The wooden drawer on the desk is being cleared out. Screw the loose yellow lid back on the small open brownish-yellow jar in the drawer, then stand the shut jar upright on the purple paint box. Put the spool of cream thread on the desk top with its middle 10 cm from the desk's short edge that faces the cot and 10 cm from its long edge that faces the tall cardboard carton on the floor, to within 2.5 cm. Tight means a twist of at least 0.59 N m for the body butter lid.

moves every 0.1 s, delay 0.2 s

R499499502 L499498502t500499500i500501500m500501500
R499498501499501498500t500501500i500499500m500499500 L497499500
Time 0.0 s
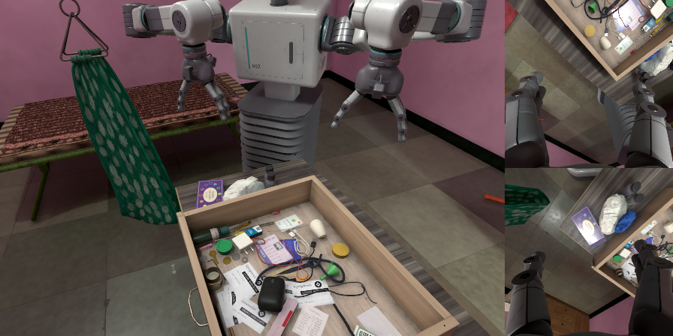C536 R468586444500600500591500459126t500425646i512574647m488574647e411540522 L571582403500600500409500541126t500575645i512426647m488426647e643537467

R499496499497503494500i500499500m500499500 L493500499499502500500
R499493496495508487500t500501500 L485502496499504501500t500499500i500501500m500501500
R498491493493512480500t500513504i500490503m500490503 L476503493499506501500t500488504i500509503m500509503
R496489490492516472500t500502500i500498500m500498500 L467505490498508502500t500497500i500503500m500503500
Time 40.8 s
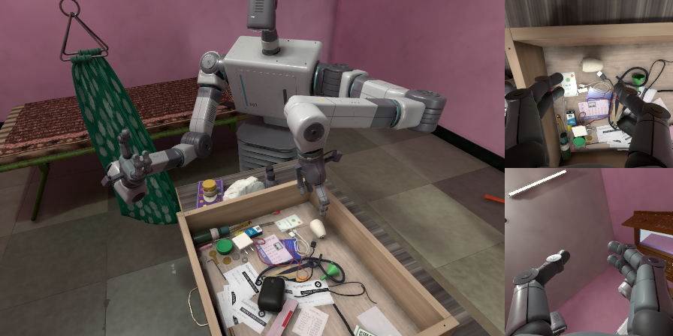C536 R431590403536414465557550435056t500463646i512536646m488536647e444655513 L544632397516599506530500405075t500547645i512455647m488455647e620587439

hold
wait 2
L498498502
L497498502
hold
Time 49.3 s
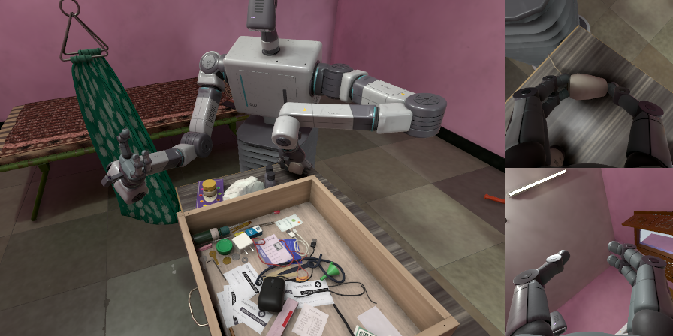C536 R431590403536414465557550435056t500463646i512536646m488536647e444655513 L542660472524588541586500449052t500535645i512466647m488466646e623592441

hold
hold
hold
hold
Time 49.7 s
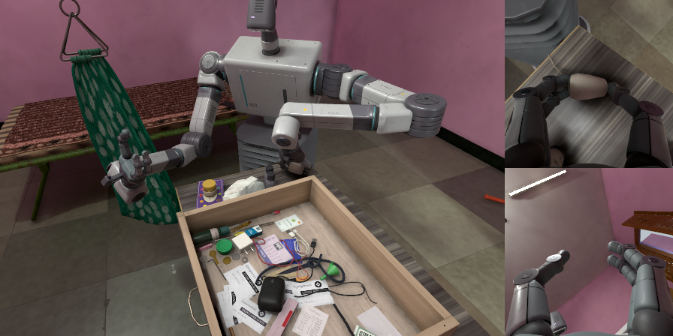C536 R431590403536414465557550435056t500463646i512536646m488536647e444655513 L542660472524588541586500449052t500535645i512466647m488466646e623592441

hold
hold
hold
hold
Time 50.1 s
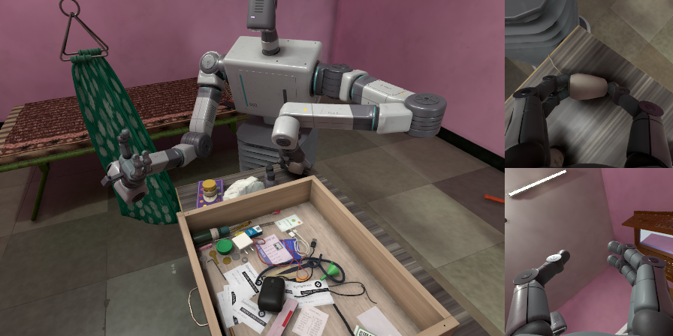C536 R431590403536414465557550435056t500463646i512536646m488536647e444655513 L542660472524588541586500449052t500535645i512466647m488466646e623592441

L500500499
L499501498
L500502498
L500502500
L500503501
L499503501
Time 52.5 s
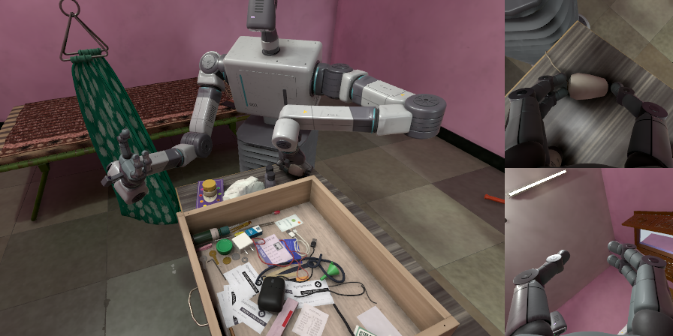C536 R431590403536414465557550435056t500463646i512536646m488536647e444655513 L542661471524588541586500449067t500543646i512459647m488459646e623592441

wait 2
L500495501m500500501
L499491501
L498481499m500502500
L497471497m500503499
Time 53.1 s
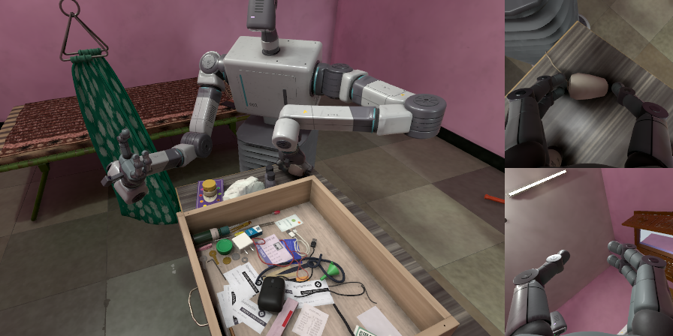C536 R431590403536414465557550435056t500463646i512536646m488536647e444655513 L542661471524588541586500449070t500543646i512458647m488454647e623592441

L496460494
L494453491
L493452490e493480498
L493456490e492480498
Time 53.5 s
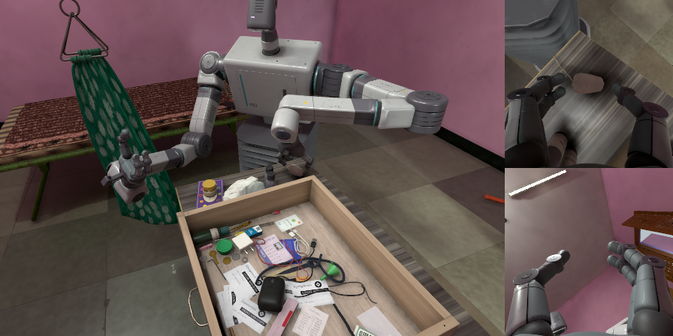C536 R431590403536414465557550435056t500463646i512536646m488536647e444655513 L541651470524588541586500449068t500543646i512458647m488457647e623589441

L495466492
L497479496
L499491499
L499496500
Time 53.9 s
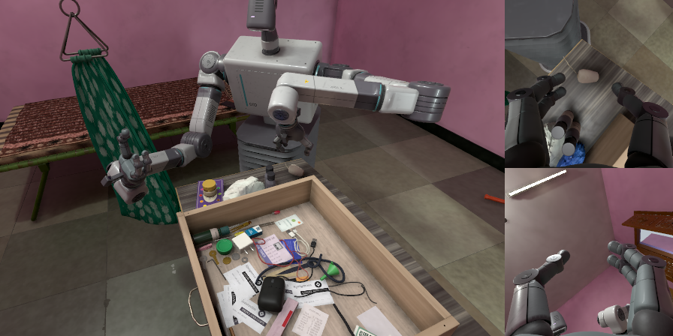C536 R431590403536414465557550435056t500463646i512536646m488536647e444655513 L539633465524588541586500449068t500543646i512458647m488458646e621581441

hold
hold
hold
hold
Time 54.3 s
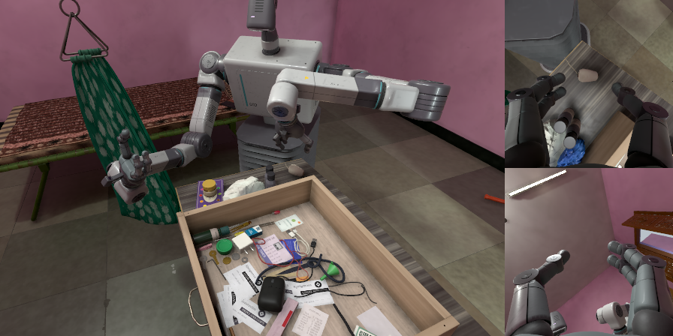C536 R431590403536414465557550435056t500463646i512536646m488536647e444655513 L538631465524588541586500449068t500543646i512458647m488458646e620580441

hold
L501499501
hold
hold
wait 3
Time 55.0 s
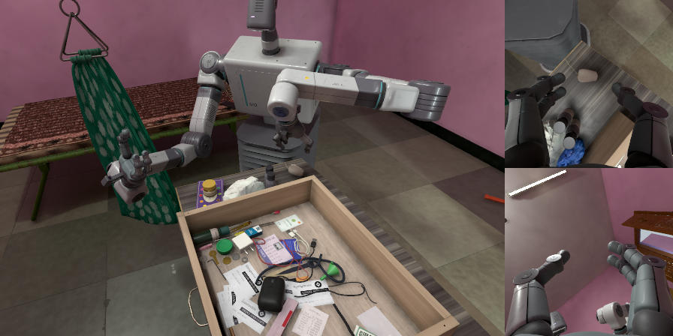C536 R431590403536414465557550435056t500463646i512536646m488536647e444655513 L539631465524588541586500449068t500543646i512458647m488458646e621580441

hold
hold
hold
hold
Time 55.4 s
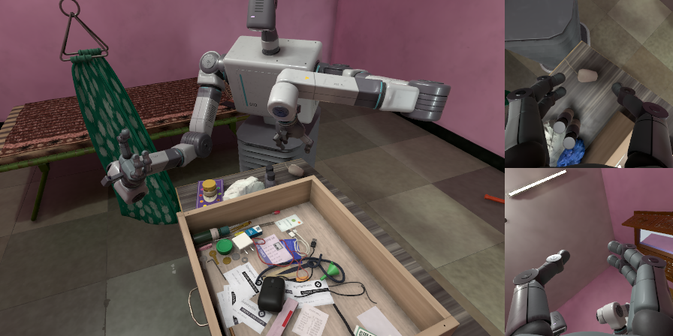C536 R431590403536414465557550435056t500463646i512536646m488536647e444655513 L539631465524588541586500449068t500543646i512458647m488458646e621580441

hold
hold
hold
hold
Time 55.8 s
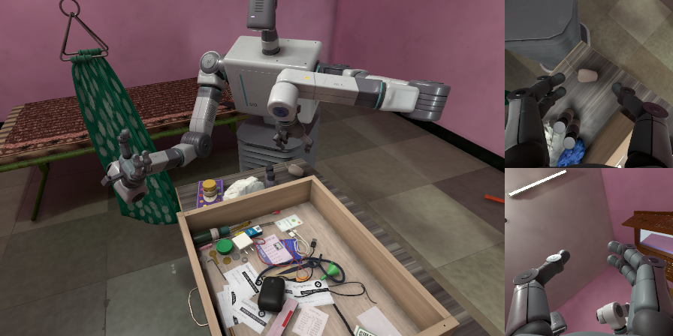C536 R431590403536414465557550435056t500463646i512536646m488536647e444655513 L539631465524588541586500449068t500543646i512458647m488458646e621580441

done
